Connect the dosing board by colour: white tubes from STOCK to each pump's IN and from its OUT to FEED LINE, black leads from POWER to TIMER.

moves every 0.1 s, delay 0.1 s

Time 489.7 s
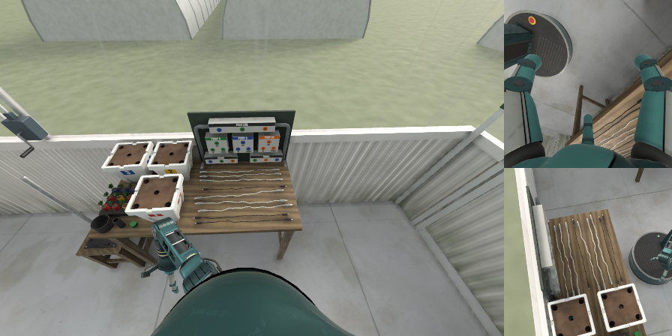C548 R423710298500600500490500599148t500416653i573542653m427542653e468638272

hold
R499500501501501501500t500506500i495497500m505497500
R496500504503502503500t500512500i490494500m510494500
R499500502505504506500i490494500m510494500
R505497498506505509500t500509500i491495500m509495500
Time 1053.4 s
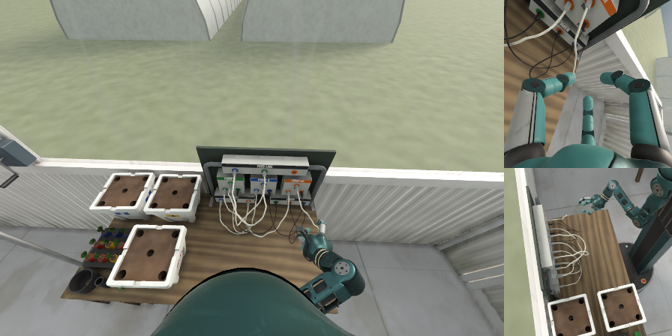C548 R563670322530555578593464489045t500469652i527515652m473515653e505649246

R500503500
R500509500e500508500
R499515500e500516500
R499519500e500520500
R500523500e500520500
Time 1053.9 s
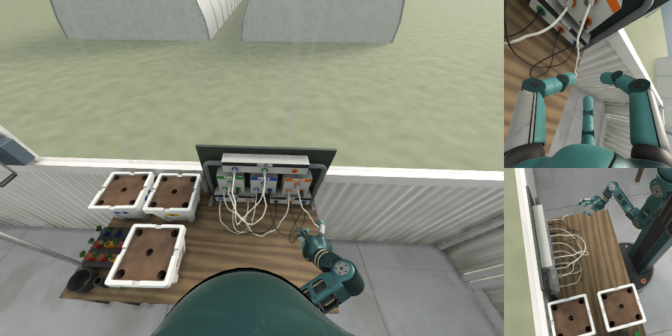C548 R563671322530555578593464489045t500469652i527515652m473515653e505649246

R500525500e499520500
R500522500e500520500
R500520500e500520500
R500520500e500520500
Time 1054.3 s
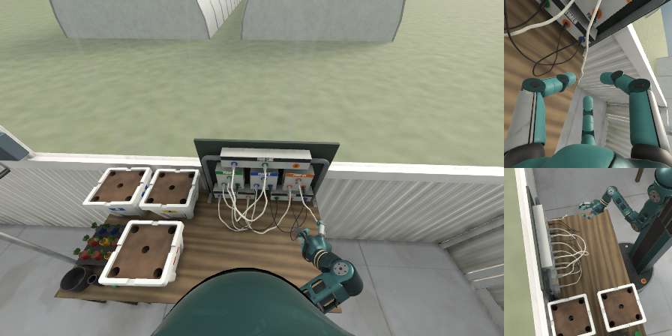C548 R563672322530555578593464489045t500469652i527515652m473515653e505649246

R500520500e500520500
R500519500e501520500
R500519500e501520500
R500519500e500520500
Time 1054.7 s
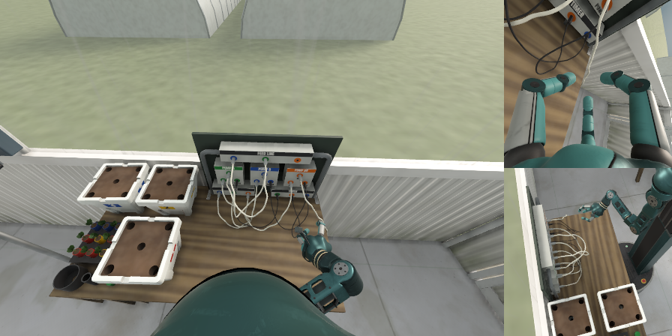C548 R563672322530555578593464489045t500469652i527515652m473515653e505649246

R500520500e500520500
R500519500e501520500
R500520500e501520500
R500520500e500520500
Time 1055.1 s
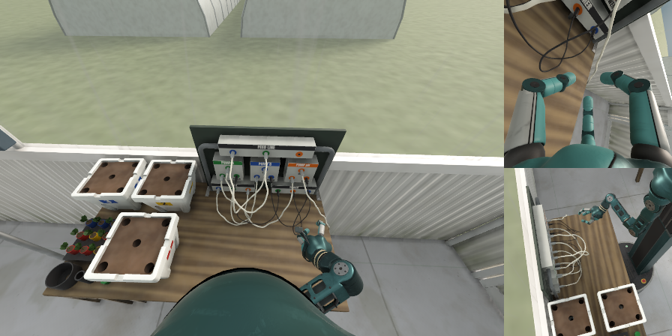C548 R563672322530555578593464489045t500469652i527515652m473515653e505649246

R500520500e500520500
R500519500e500520500
R500516500e501520501
R500511500e502517501
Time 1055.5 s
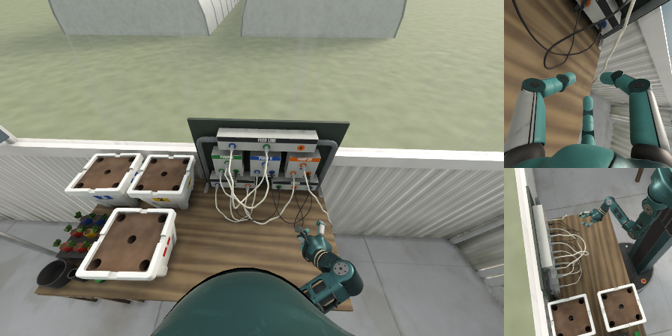C548 R563672322530555578593464489045t500469652i527515652m473515653e505649246

hold
hold
hold
hold
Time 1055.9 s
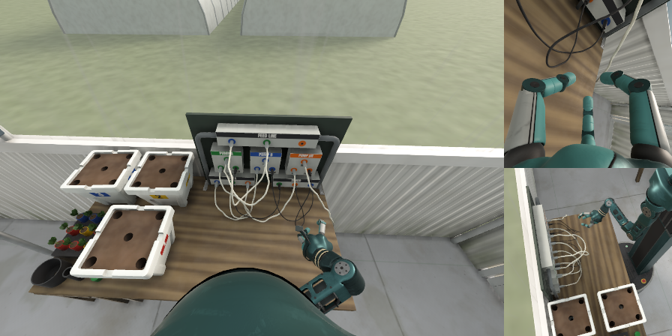C548 R563670322530555578593464489045t500469652i527515652m473515653e505649246

hold
R508502502501497500500
R517503505502494499500
R526505509503491499500
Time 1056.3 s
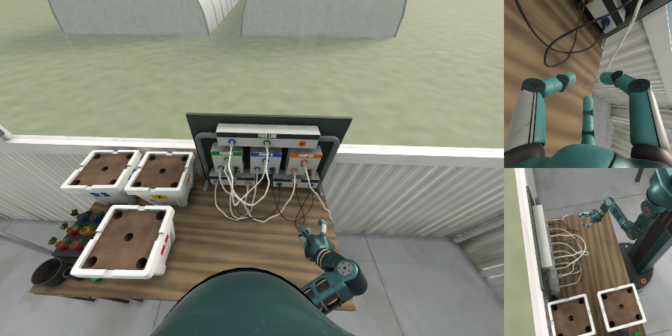C548 R566671323528554579593464492045t500469652i527515652m473515653e507649247

R532508511504488498500
R533511511504488497500
R530513511504489497500
R526514510504490497500
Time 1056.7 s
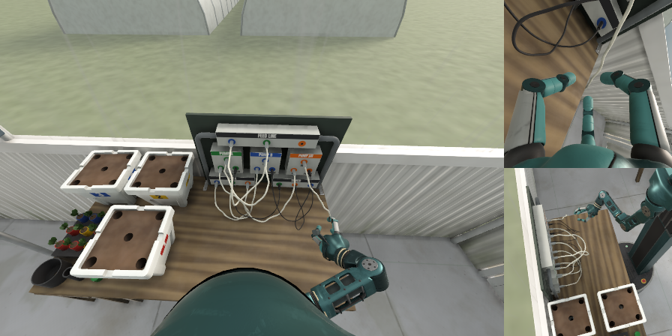C548 R578675327516548586592461505045t500469652i527515652m473515653e522645253

R522514509503491497500
R517512507502492497500
R513511505502494497500
R509508504501496498500
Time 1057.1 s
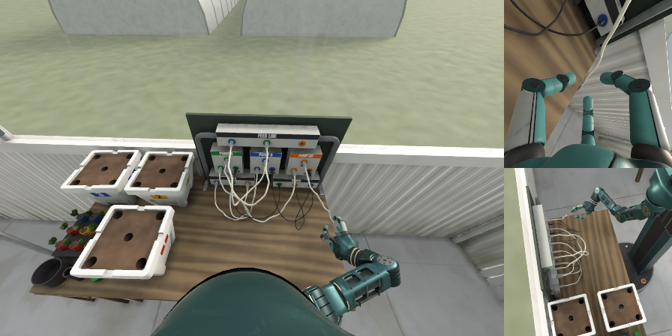C548 R587680331505543590588456516045t500469652i527515652m473515653e538639258

R505504502
R502502501500499500500
R500501500500500500500
hold
